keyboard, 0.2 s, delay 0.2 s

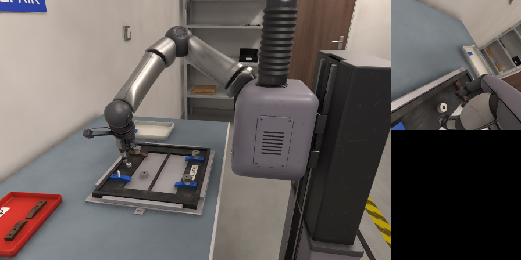R -219 406 730, 0 100 0, -10 0 99, 16, tips 13 20 105, 12 59 106, 5 37 61, -8 33 55. Base. Camera 458, 0 40 92, 100 0 0

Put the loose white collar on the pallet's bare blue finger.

> x1
